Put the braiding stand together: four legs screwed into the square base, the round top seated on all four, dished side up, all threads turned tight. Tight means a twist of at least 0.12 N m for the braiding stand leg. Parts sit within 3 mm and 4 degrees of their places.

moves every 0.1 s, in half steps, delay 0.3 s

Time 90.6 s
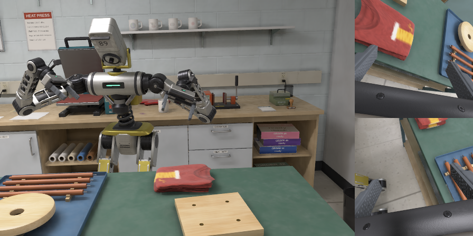C515 R382560593572565477485482403110e305576639 L496577573479561424409459492110e535597655

hold
B500500502
B501500508
B502500516
B503500525
L502500501 B504500533
B505500540
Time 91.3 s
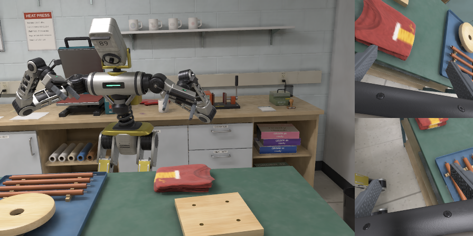C515 R384560592572565478486482403110e306576638 L498577574480561424409459491110e535597656

R503500499 B506500547
B507500554
B507501560
L502500501 B508501565
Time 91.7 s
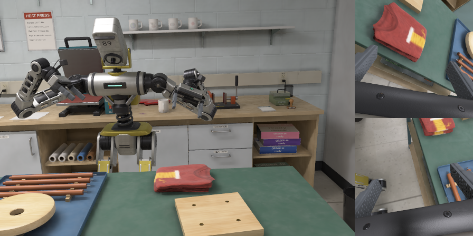C515 R394560587574565485496482402110e310576626 L509577581488561422410459482110e537597666

B508501570
B509500574
B509500578
B510501581
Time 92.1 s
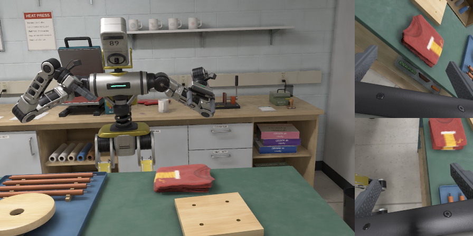C515 R412560581576565499515482403110e323576605 L527577597503561421415459465110e538597683

B510501583
R502500501 B510501584
L499500502 B510501584
B510501583
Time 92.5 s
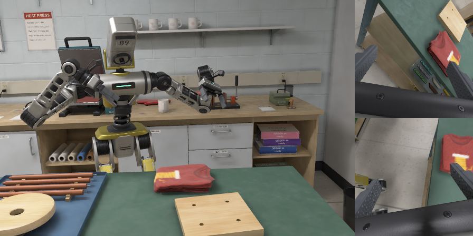C515 R441560578573565520540482410110e351576575 L547577624524561425428459444110e534597713

L500502500 B510500582
B510500580
B510501577
B509501573
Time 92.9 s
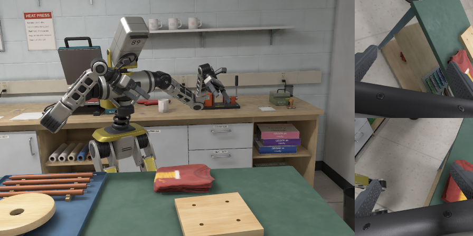C515 R464560581567565535559482421110e373576560 L557577649539561432442459430110e526597731

B508501568
B507500563
B507500557
L501500498 B506500551
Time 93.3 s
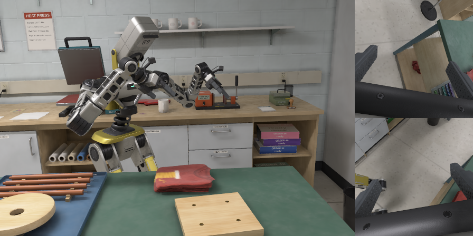C515 R488560591556565551577482438110e410576547 L562577680555561444461459417110e509597754

B506500545
R498500499 B505500538
B504500530
L501500498 B502501521
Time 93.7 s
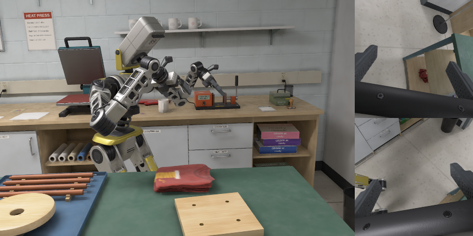C515 R501560599548565558585482450110e427576545 L561577698563561452473459413110e500597762

B501500513
R499500497 L501500498 B501500505
R499500497 B507500500
B517500496
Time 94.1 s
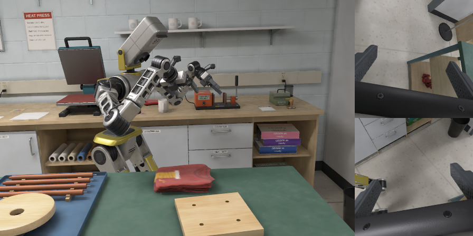C515 R507560605543565562589482457110e441576545 L559577708567561458481459411110e492597769

B530500493
B541500491
B551499489
B558499487
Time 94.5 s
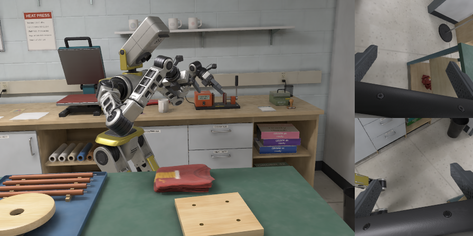C515 R511560603544565562588482456110e443576543 L563577705566561457480459411110e495597767

L501500498 B563499486
B565499486
B564499486
B561500486
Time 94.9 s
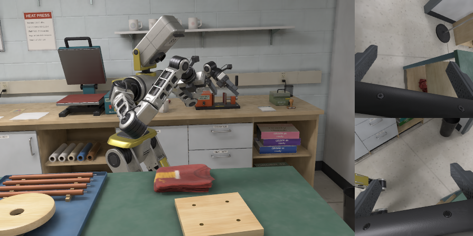C515 R531560587546565560586482453110e462576530 L588577688565561455477459412110e524597751

B556500488
B549499489
B540499491
B528500494
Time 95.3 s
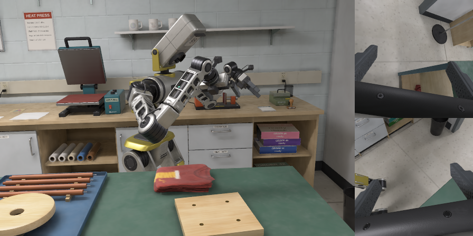C515 R552560571548565558584482449110e480576516 L613577669563562452473459413110e551597735

B516500497
hold
L497498501
hold
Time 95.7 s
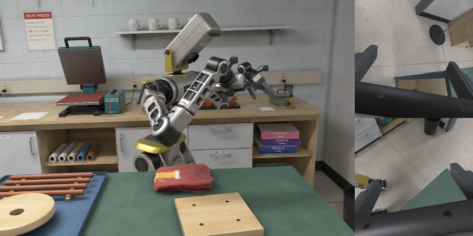C515 R562560562549565557584482448110e488576510 L624577659562562451472459413110e563597728

hold
hold
hold
hold
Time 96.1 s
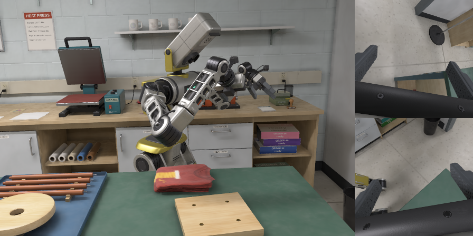C515 R561560562550565557583482448110e489576509 L624577659562561451471459413110e564597727

R495506490516524522500
R487512477531546546500
R477520461531556559500
R468530445528556562500
R460538430523558564500
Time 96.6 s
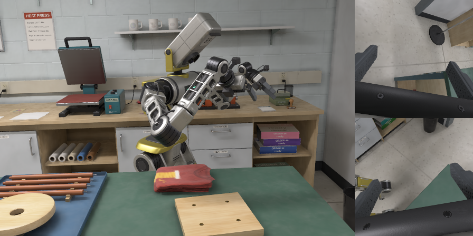C515 R560561560548567556575502434110e486575509 L624577659562561451471459413110e564597727

R453542419519560565500
R450544414512564565500
R450546414508566564500
R450544414507566561500
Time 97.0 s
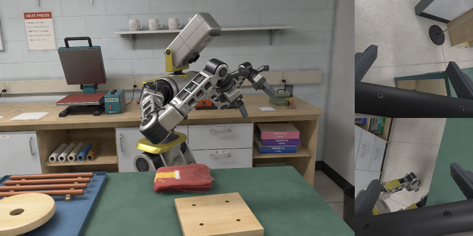C515 R552569546537578551529542414110e476571506 L624577659562561451471459413110e564597727

R450544414504568558500
R450544414498572556500e465478499
R450544414495574553500e466476500
R448542414494574551500e475478500
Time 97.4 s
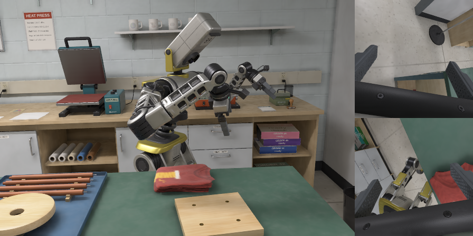C515 R542577529524587542473548417110e469568506 L624577659562561451471459413110e564597727

R449542412490574549500e481480500
R451542412485576546500e487484500
R450542414481578544500e489488501
R450542414478578541500e494488500
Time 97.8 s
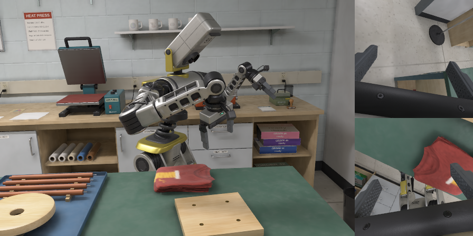C515 R530588508505595530414519453110e461562506 L624577659562561451471459413110e564597727

R451542412475578538500
R451540412470578534500
R450540414467578531500
R450540414463578528500
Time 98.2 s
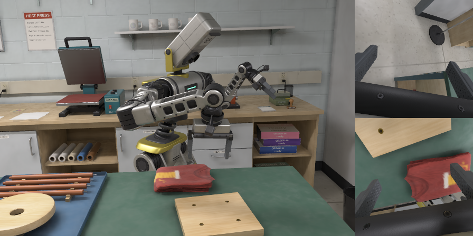C515 R519597490488598517401487509110e460560506 L624577659562561451471459413110e564597727

R452540415462578525500
R458536423460578520500
R465530434459576516500
R476522452461576510500
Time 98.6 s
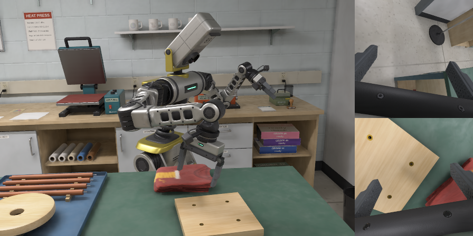C515 R508605471473596504429477566110e461562506 L624577659562561451471459413110e564597727

R485514470465572505500
R492506485477546501500
hold
hold
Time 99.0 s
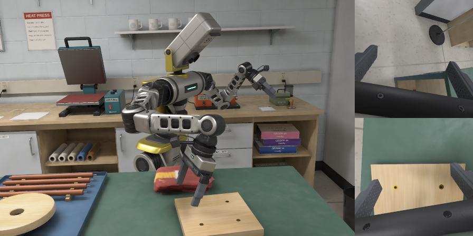C515 R502610460463593495478496597110e464563505 L624577659562561451471459413110e564597727

R502500501500500500500
hold
hold
R492508499499500502500
R483518501
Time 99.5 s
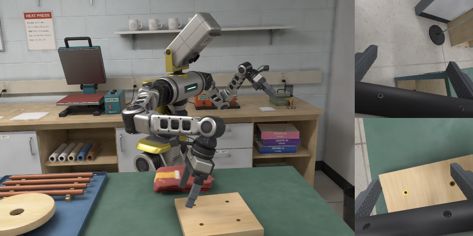C515 R502611460463593494486500599110e464564505 L624577659562561451471459413110e564597727

R471530499501500504500
R461540498499500508500
R461552498499500508500
R466556500500500506500
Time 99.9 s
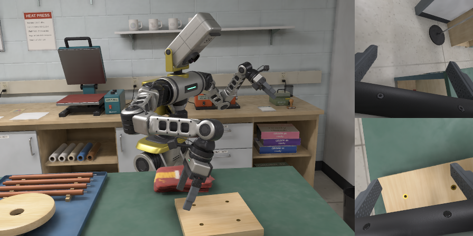C515 R499613460462592494486500599110e462564506 L624577659562561451471459413110e564597727

R481554500
R496548501499498502500
R511536499
R522524497500496500500
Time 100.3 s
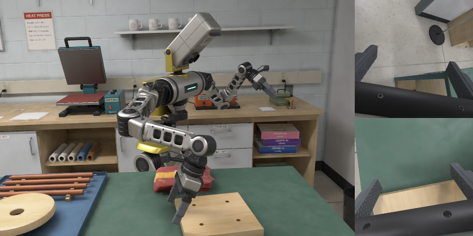C515 R491626459457590494486500599110e458567507 L624577659562561451471459413110e564597727

R534514492500490500500
R547506486500482500500
R566504478501472498500
R584504475501464496500
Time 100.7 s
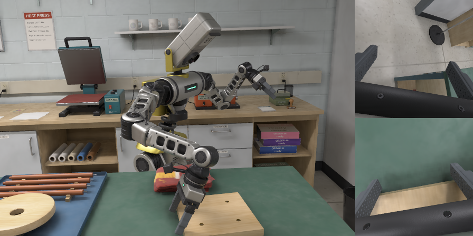C515 R494631459456590493483500599109e461569506 L624577659562561451471459413110e564597727

R595504479501460496500
R600504484503458497500
R602506489503456497500 L502500501
R600504497501456498500 L503500499
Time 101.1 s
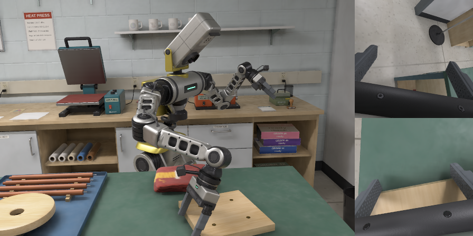C515 R505631454458589485467500594110e471571506 L624577659562561451471459413110e564597727

R601506508501458498500
R598506515503458499500
R600506529503458497500
R595504538503458499500 L502502501
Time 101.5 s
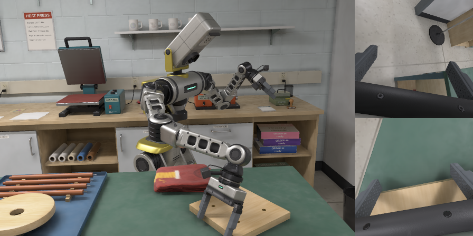C515 R523631451464589474442501582109e484572507 L624577659562561451471459413110e564597727

R594504548504458499500e530494510
R586506553503460499500
R577506559503460499500
R576506571505458497500
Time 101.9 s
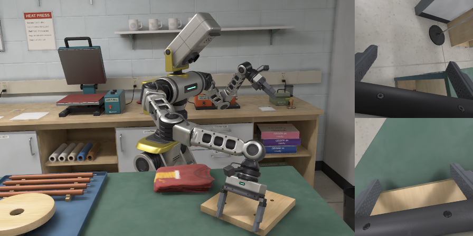C515 R540631455472589465423500563110e493572510 L624577659562561451471459413110e564597727

R566506574504462499500
R562508581506462500500
R554508585506462502500
R547510589506462502500
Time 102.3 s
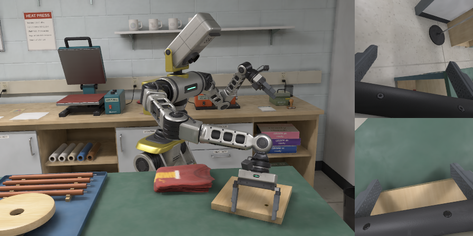C515 R554631465482589458409501542110e496571510 L624577659562561451471459413110e564597727

R540510591504466501500
R531510592504468501500
R522510585504474501500
R512510573504480501500
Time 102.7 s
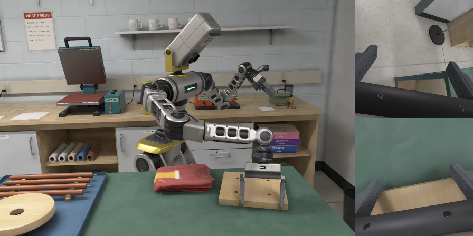C515 R565630483493589455401501516110e497572511 L624577659562561451471459413110e564597727

R505506561504486501500
R502500545504492501500
R500486525
R499466510502496501500
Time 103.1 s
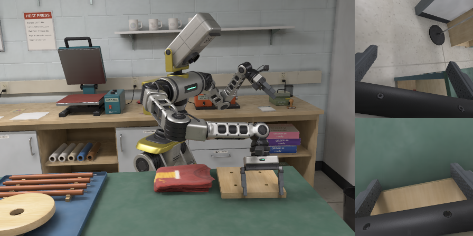C515 R568630497500589455400501501110e497573511 L624577659562561451471459413110e564597727

R500440500
R500426494
R499424496
R500428500
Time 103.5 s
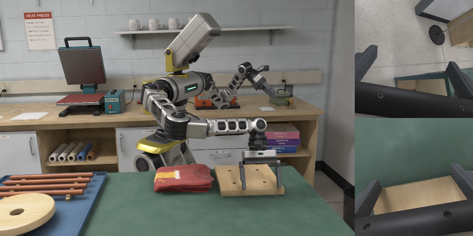C515 R569624500501590456400501498110e497570511 L624577659562561451471459413110e564597727

R499444502
R499464502
R499484502
hold
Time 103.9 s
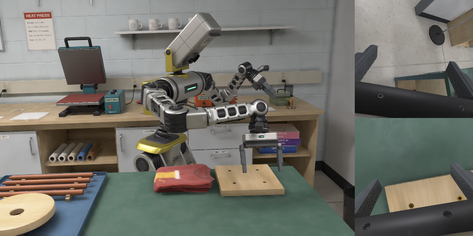C515 R568609500501590456400501498110e497564510 L624577659562561451471459413110e564597727

hold
hold
B499500497
B499500489
B500500477
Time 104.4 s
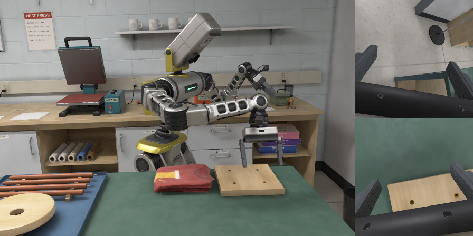C515 R568607500501590456400500498110e497564510 L624577659562561451471459413110e564597727

R499500497 L501500498 B501500464
L501500496 B500500453
R497500497 B500500444
R496500499500502500500 B500500436
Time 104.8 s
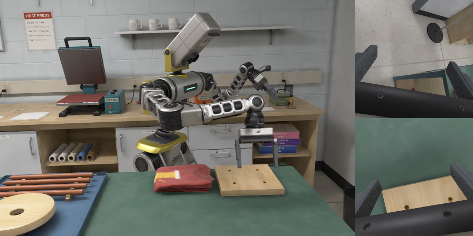C515 R562607497499590456400500503110e493564510 L625577653559561448467459415110e567597724

B500500429
L499500497 B500500425
B500500423
B500500423
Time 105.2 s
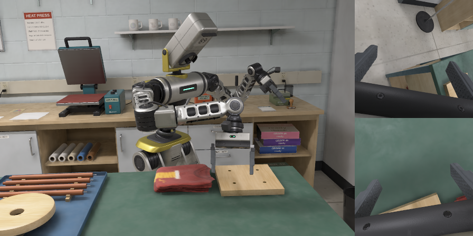C515 R532607485489590457403500524110e466564512 L627577625548562437451459423110e585597706

B500500424
B500500428
B500500434
B500500442
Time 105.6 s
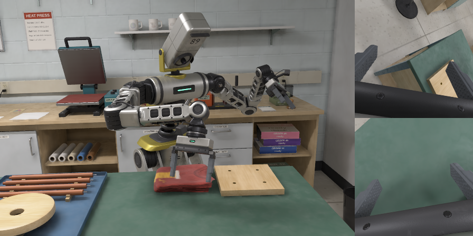C515 R497607479480590461411500546110e439564521 L621577594532562428434459436110e599596682

B500500451
R502500501 L501500503 B500500462
B500500474
B500500486
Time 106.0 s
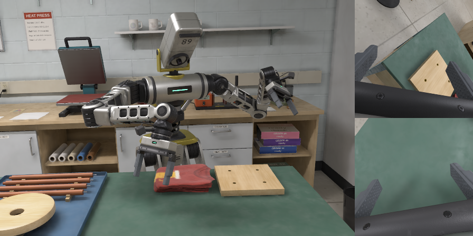C515 R470607480474590465421500561110e420564532 L612577571519562423424459449110e606596662

R503500499 L501500503
hold
R502500501500498500500
hold
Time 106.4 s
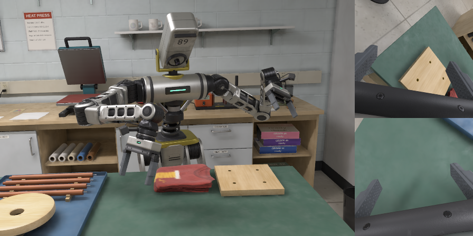C515 R462607482472590467424500565110e415564535 L608577565515561422422459453110e607597656

R500500500
hold
hold
R485498499501502498500 L490500492498494506500
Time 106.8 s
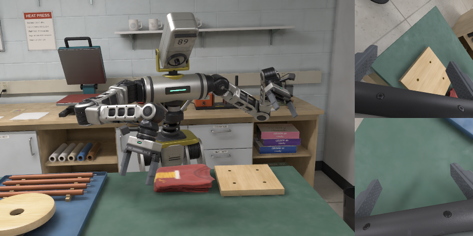C515 R463607481472590466423500564110e415564535 L609577566515561422422459453110e607597656

R468498500499506496491 L478500482496490511500
R441496500500512494500 L462498469494488513500
R424494500501514492489 L451498457494488513500
R419494503499516489500 L448498453495488509500
R424494507499516489500 L449498456494490506500
